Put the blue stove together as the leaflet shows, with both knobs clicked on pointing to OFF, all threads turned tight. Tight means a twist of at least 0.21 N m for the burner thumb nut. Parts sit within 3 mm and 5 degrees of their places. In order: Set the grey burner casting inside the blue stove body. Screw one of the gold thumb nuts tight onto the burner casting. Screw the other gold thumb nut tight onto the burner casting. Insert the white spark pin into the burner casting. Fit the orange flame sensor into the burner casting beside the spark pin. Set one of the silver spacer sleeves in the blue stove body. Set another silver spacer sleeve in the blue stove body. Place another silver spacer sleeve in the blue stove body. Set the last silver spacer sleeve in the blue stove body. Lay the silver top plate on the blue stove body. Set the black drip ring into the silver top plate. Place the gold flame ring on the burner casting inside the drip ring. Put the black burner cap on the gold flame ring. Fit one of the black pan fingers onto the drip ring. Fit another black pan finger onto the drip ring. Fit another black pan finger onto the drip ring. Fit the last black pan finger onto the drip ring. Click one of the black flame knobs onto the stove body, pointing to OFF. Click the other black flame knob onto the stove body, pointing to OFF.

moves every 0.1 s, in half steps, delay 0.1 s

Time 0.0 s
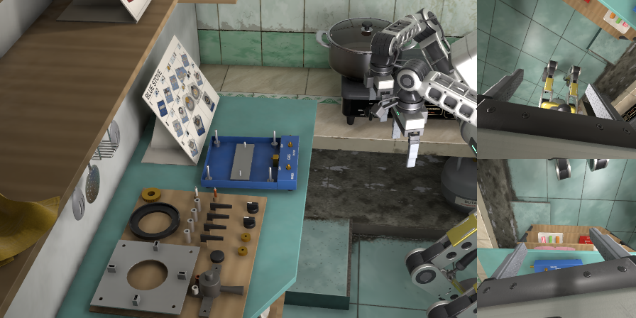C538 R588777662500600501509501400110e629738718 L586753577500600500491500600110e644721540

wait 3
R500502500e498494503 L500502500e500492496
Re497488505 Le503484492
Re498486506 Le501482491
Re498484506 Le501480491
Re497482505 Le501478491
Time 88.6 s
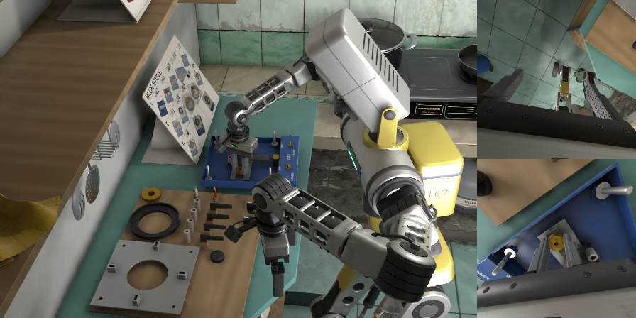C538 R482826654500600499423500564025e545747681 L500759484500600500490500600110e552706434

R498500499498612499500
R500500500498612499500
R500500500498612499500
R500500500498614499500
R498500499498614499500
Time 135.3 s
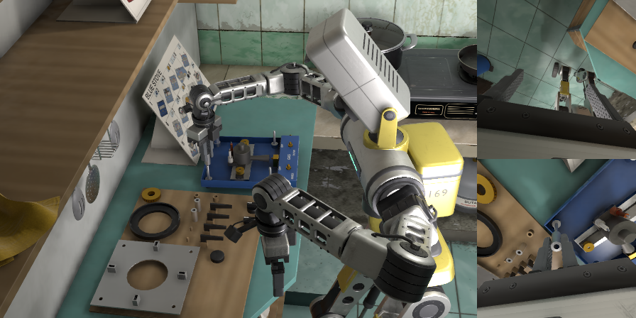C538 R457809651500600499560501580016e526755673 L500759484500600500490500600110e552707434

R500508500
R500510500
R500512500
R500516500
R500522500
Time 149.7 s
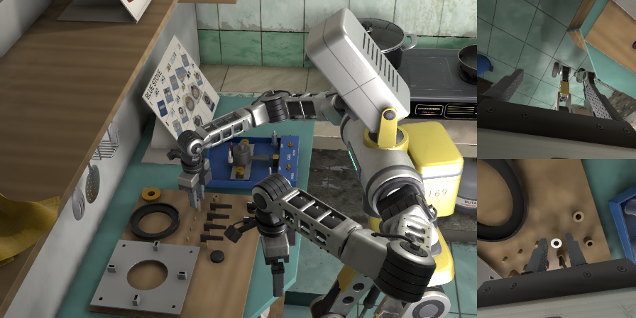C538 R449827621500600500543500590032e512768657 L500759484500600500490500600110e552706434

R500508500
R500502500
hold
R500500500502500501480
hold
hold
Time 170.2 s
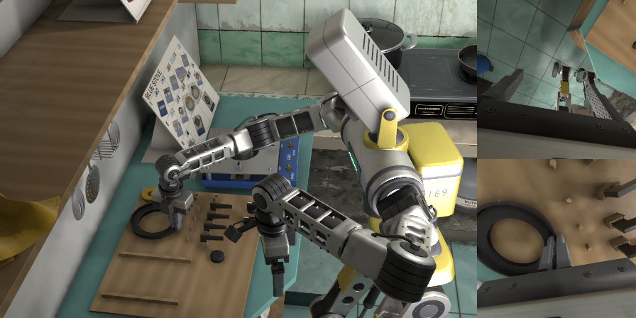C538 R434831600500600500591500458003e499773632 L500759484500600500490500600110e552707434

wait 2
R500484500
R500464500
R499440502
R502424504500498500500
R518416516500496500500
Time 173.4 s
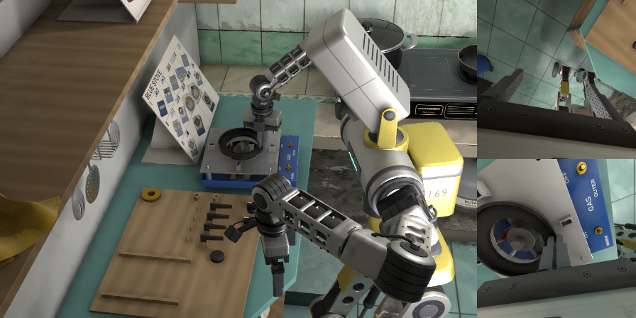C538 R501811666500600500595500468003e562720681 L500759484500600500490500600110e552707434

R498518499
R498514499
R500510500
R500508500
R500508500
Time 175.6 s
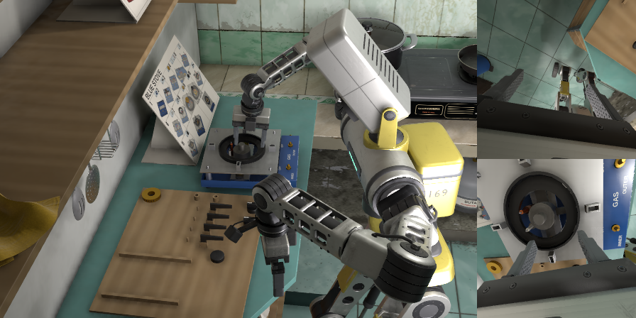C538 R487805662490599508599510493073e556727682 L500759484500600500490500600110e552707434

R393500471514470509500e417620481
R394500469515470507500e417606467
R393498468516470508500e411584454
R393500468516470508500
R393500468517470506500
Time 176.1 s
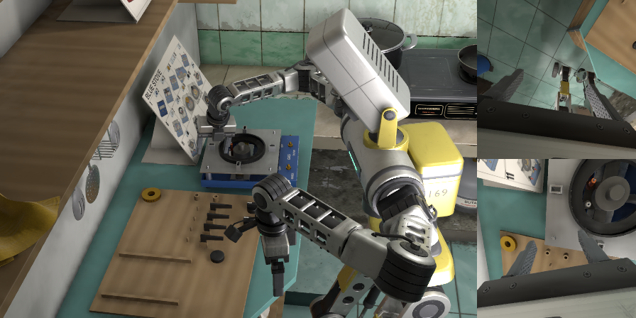C538 R455805653479596517595516526073e529760673 L500759484500600500490500600110e552706434

R394500469518470505500
R394500469518470505500
R392502470517470506500
R395514472520470506500
R399530472520470506500
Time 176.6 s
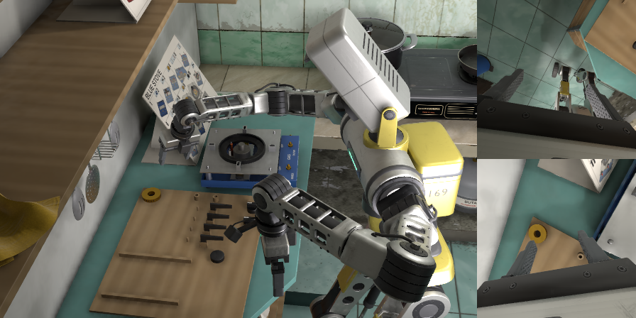C538 R426805644470592525583513554073e508765654 L500759484500600500490500600110e552706434

R420550478521472504500
R448566489521472504500
R475568498518474505500
R491554504515480502500
R499534502511488502500
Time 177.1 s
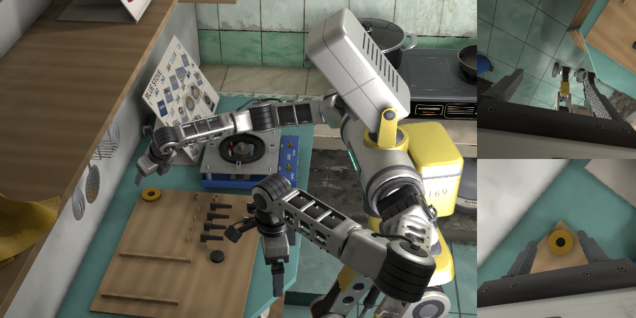C538 R411819640461586533567502574073e501768643 L500759484500600500490500600110e552706434

R500514500
R501504503502498501500
hold
hold
hold
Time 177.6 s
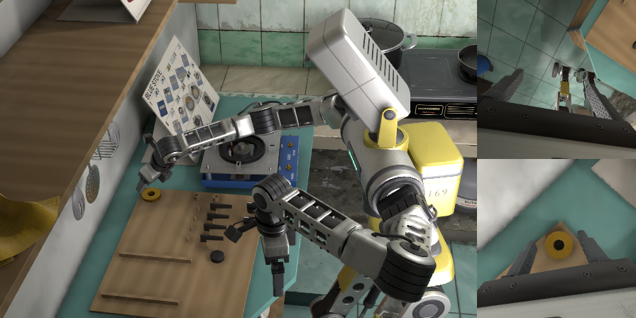C538 R411822641459584534564500577073e502769643 L500759484500600500490500600110e552706434

R499516497
R500530496
R500538496498500499500
R500538500
R500532500500500500500
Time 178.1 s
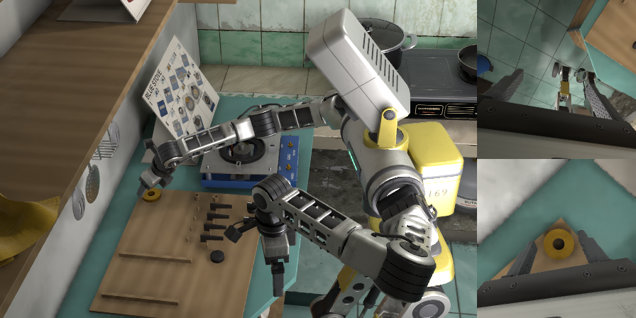C538 R411828640459585534564500577073e502771641 L500759484500600500490500600110e552706434

R500520500
R500510500
hold
hold
R500500500500500500477
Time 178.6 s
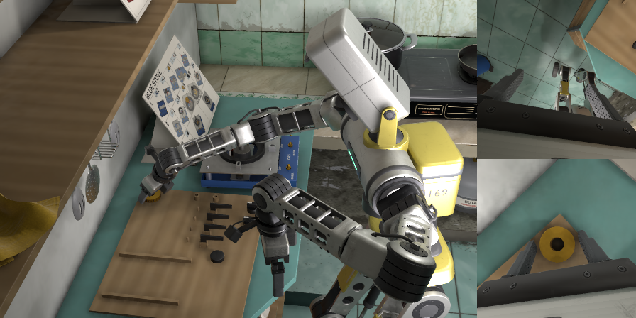C538 R411832640459585534564500577073e502772639 L500759484500600500490500600110e552706434

hold
hold
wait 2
R500500500500500500495
hold
hold
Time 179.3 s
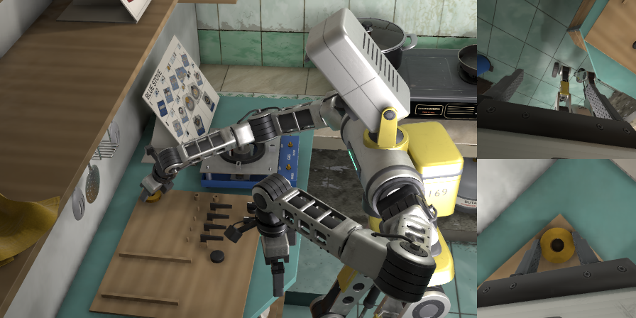C538 R411832640459585534564500577054e502772639 L500759484500600500490500600110e552706434

R500482500
R500460500
R502434501
R508418503500498500500
R528412513
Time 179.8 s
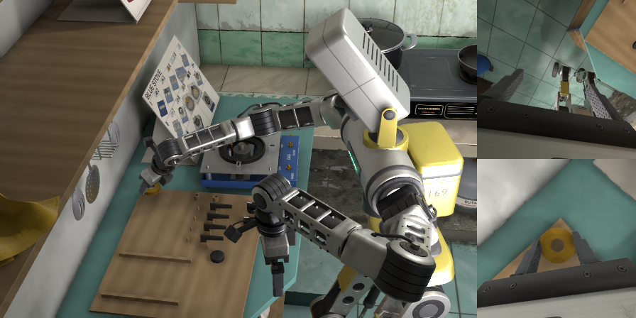C538 R411823640459585534564500577054e502770643 L500759484500600500490500600110e552706434

R552418526500498500500
R575440538500498500500
R588462544500498500500
R596478546
R598488547500498500500
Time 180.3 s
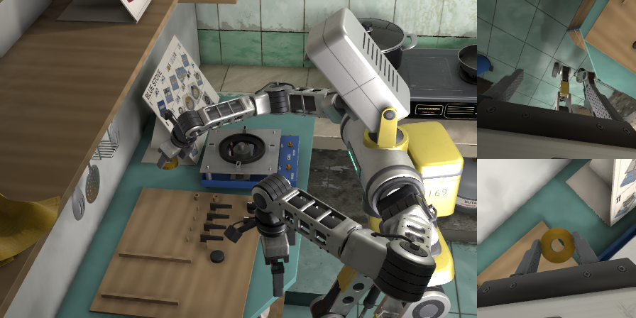C538 R429806649458584533562500578054e514764661 L500759484500600500490500600110e552706434

R600496548
R601500547499498497500
R599502546499498497500
R598500547500498500500
R600500548
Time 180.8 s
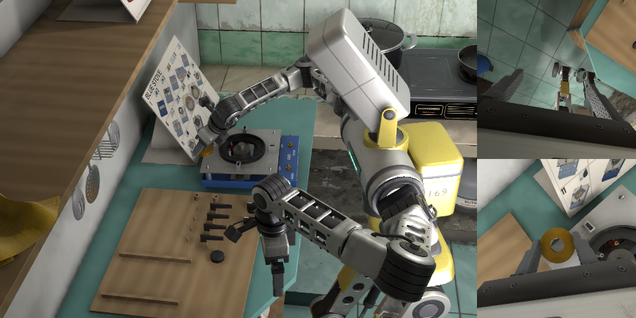C538 R456805661457585532561500580054e538752679 L500759484500600500490500600110e552706434

R599500546
R589502542499498497500
R576502536e560424495
R557506526500498500500e545454493
R534510517e527476495
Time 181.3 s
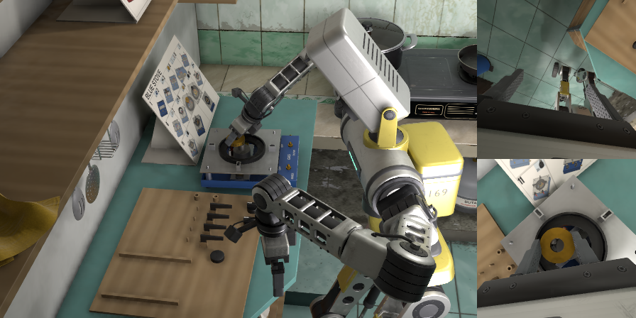C538 R479806672457585532559500580054e559727682 L500759484500600500490500600110e552706434

R516510508e507490497
hold
R500500500
hold
hold
R497504501
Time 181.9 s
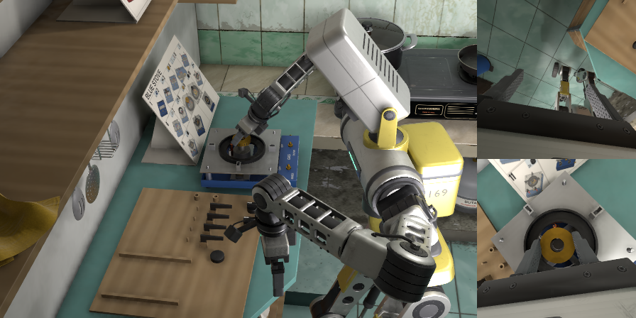C538 R482807674457585531559500581054e563723682 L500759484500600500490500600110e552707434

R497510501
R499512502501500498500
R501508503
R500506500
R501508498
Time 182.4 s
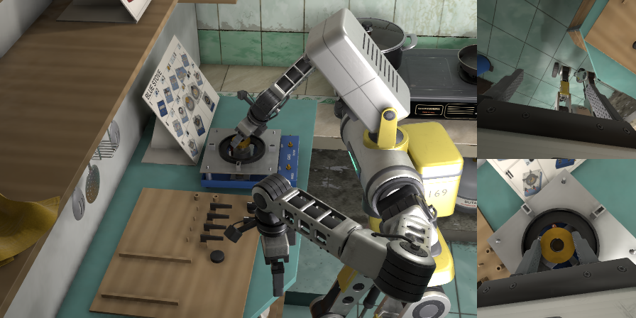C538 R482810674457585532559499581054e561725682 L500759484500600500490500600110e552707434

R501510498
R500512500
R500514500
R500516500
R500514500
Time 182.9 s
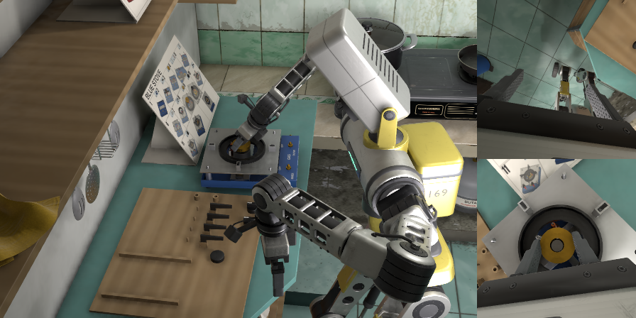C538 R482813674457585532559499581054e560726682 L500759484500600500490500600110e552707434

R500510500
hold
hold
R500502500500500500514
hold
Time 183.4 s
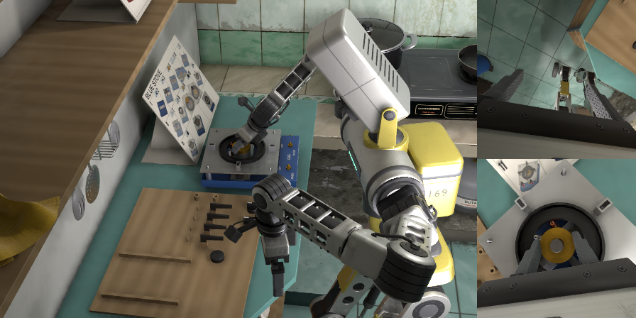C538 R482815674457585532559499581068e559728683 L500759484500600500490500600110e552707434

hold
hold
R500496500
R501482498497502498500
R500466496492506497486
R498454477490510496500
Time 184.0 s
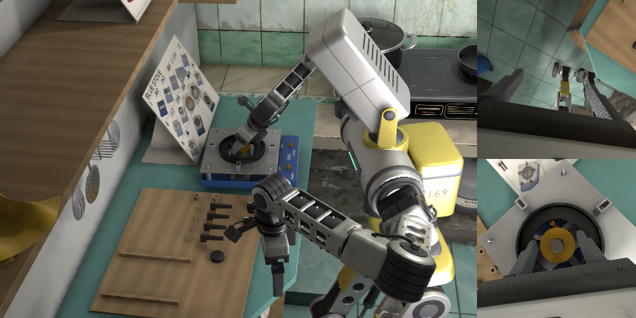C538 R482814674458585531560500580068e560727682 L500759484500600500490500600110e552707434

R493450451487512494500
R487464423486512491500
R482484404488512493500
R482498394488512493500
R482502394488512493500
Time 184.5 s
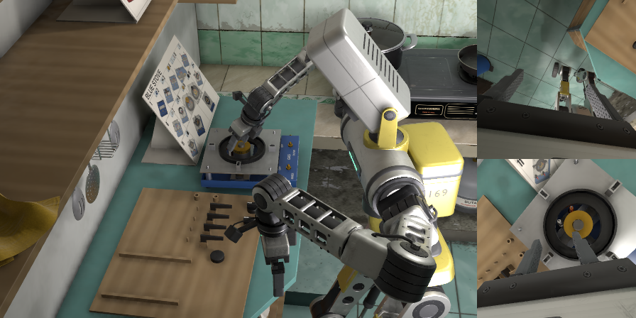C538 R479804655467591525569505573054e552737683 L500759484500600500490500600110e552707434

R480502393488514493500
R480502393488514493500
R482502394488514493500
R482502394488514493500e411566442
R482502394489512491500
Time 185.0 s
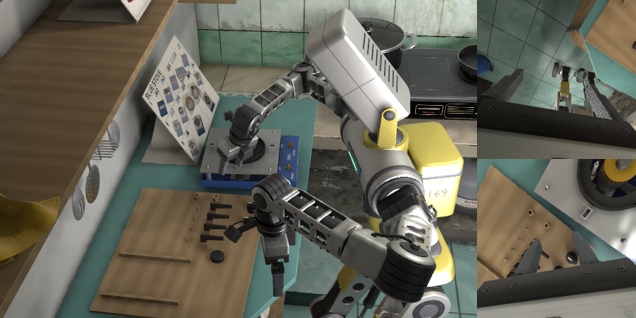C538 R474804629475595519577508563054e533757675 L500759484500600500490500600110e552707434

R483502392489512491500
R483502392489514491500e421524427
R483502392489514491500e422494432
R483502392489514491500e427478433
R482504394489512491500e435476431
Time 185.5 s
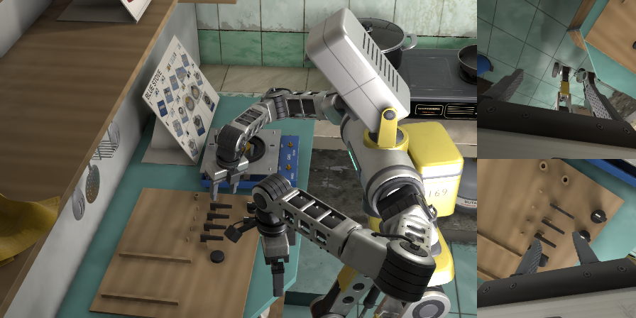C538 R469805600485598512585506552054e510766656 L500759484500600500490500600110e552706434

R481514396489512491500e446492424
R484530402489514491500e462514422
R489548424489514491500
R493560451491514492500
R497556475493510493500
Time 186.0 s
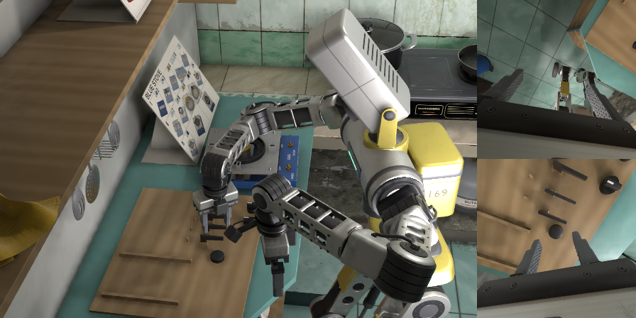C538 R465813572496600503592502539054e497768635 L500759484500600500490500600110e552706434

R500540493494508494500
R500520500
hold
R500500500
hold
R500504500
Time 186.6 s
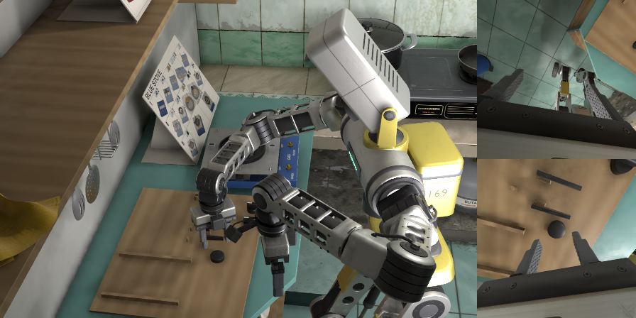C538 R464820570500600500594500534054e498770634 L500759484500600500490500600110e552707434

R500520500
R500538500
R500550500
R500552500
R501542498
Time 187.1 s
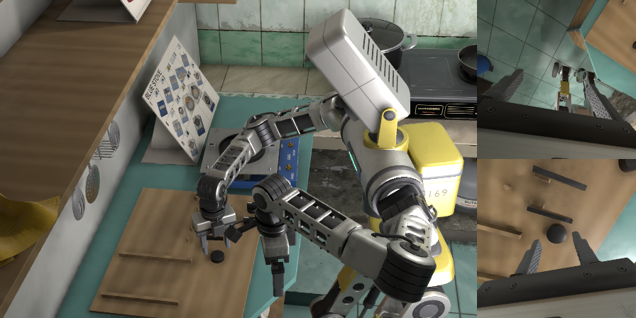C538 R464827570500600500594500534054e499773633 L500759484500600500490500600110e552707434

R500528500
R500514500
hold
hold
R500500500500500500480
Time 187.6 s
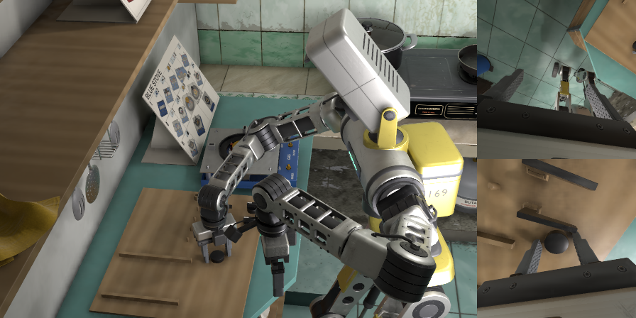C538 R465834570500600500594500534054e500776633 L500759484500600500490500600110e552707434

hold
hold
hold
hold
R500500500500500500493
R500500500500500500504
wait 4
R500482500
R500460500
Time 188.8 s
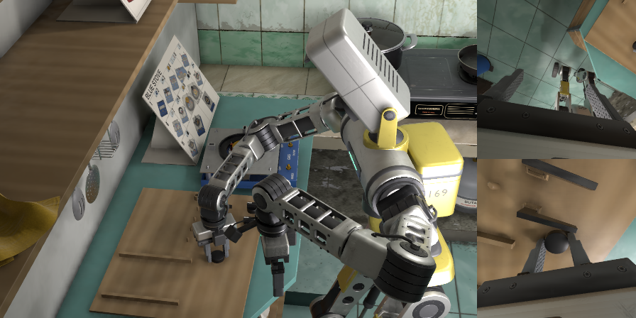C538 R465834570500600500594500534039e500776633 L500759484500600500490500600110e552707434

R499434502
R502418508500498500500
R506412532
R510420559
R514440582
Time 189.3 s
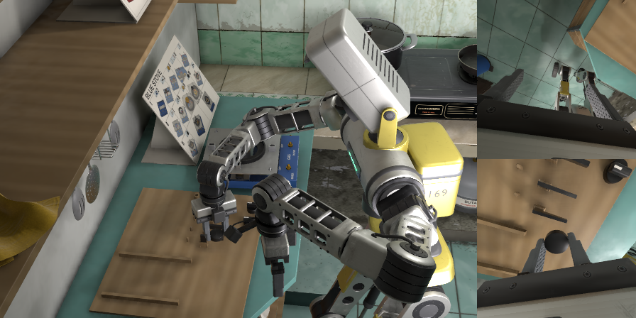C538 R465814575499600500594500535039e499769637 L500759484500600500490500600110e552707434

R519460597501498498500
R521480605
R520490607500498500500
R520496607500498500500
R520500607
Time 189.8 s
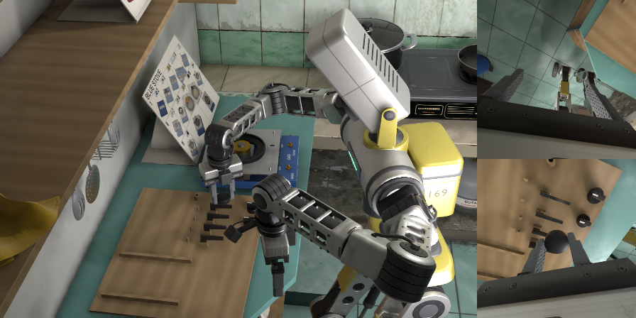C538 R471806602500600500593501537039e510762658 L500759484500600500490500600110e552707434

R519500609
R519500609500498500500
R519500609
R520500607503498499500
R520498607
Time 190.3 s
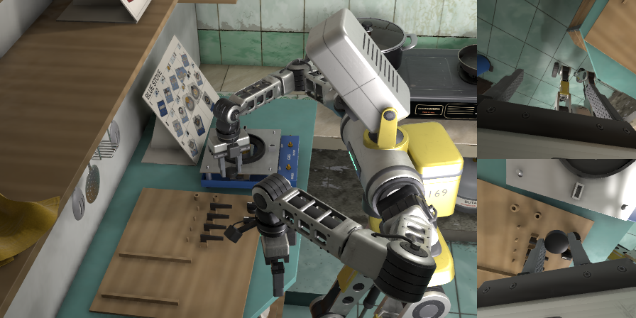C538 R477806635500600500592500538039e535750678 L500759484500600500490500600110e552707434

R519498609
R519500609
R520500607500498500500
R518500599
R517500586
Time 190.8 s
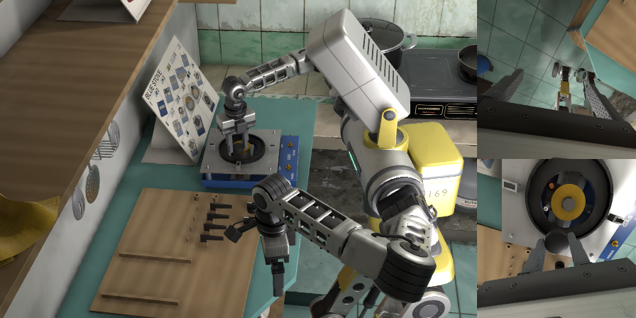C538 R482806661500600500592500539039e548741682 L500759484500600500490500600110e552707434

R513508562502498501500
R507512538
R503508518
hold
R500500500
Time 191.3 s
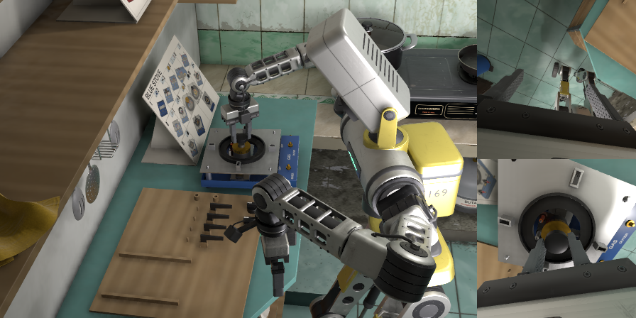C538 R484808673500600500592500540039e554736683 L500759484500600500490500600110e552707434

hold
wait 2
R499508497
R500514496498500499500
R502514497
R501510498
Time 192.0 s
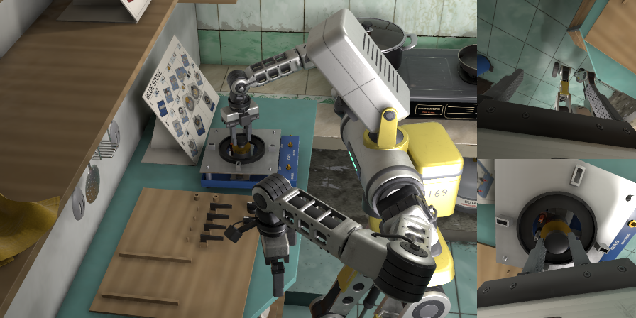C538 R484810673500600500592500540039e553737683 L500759484500600500490500600110e552707434

R500510500
R499508502
R500508500
R500508500
R500508500
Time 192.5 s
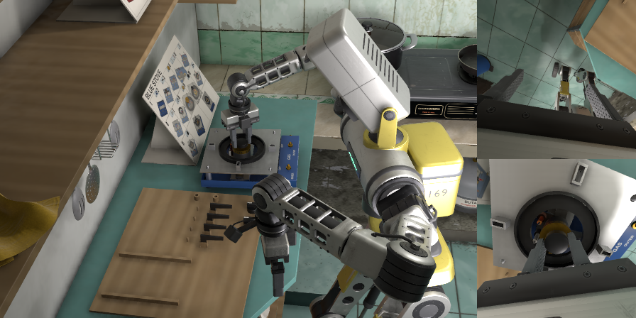C538 R484813673500600500592500540039e553737683 L500759484500600500490500600110e552707434

R500506500
hold
hold
R500502500500500500510
hold
hold
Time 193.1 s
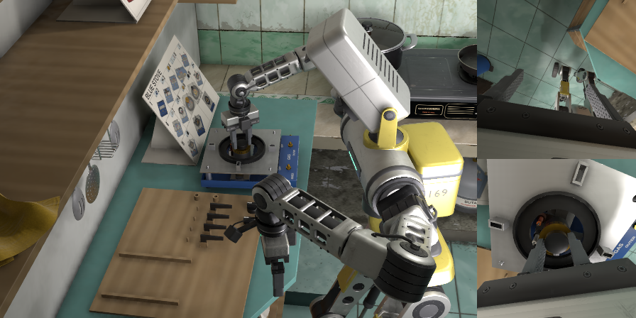C538 R484814673500600500592500540049e552738683 L500759484500600500490500600110e552707434

hold
R500490500
R500474500
R495460485500496500500
R488452462500490500500
R480462433500484500471
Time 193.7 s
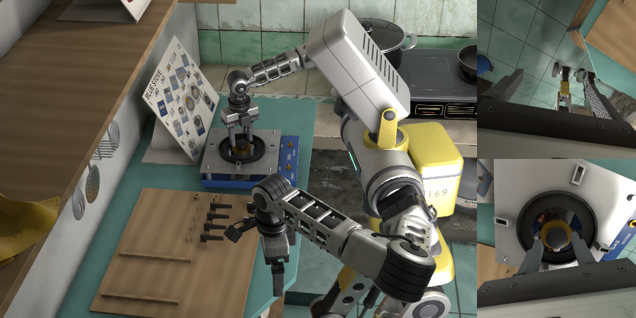C538 R483807670500600500591500542049e552737683 L500759484500600500490500600110e552707434

R471482411500478500500
R468496400502472501500
R468500397501472503500e440544483
R469500395499472502500e432540476
R467500394500472500500e423538468
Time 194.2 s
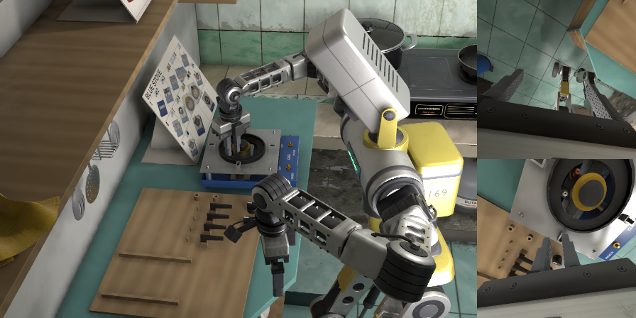C538 R476804648499600501580500560020e541746681 L500759484500600500490500600110e552706434

R467500394500472500500e423540461
R468500397499472502500
R468502397499472502500
R468502397500472500500
R469500395500472500500
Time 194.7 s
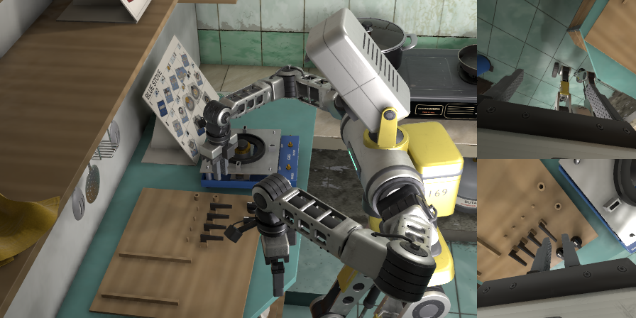C538 R467803620498600500562501579020e520756669 L500759484500600500490500600110e552706434

R468500397501472503500
R470508398501472503500
R468520400500472500500
R472536414500472500500
R481554436501472503500
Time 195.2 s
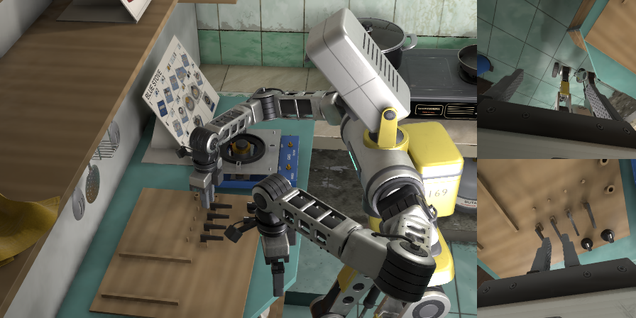C538 R459805591498600501538500592020e502762649 L500759484500600500490500600110e552706434

R490558463501476503500
R495548485499480502500
R498532496499488502500
hold
R502502501500498500500
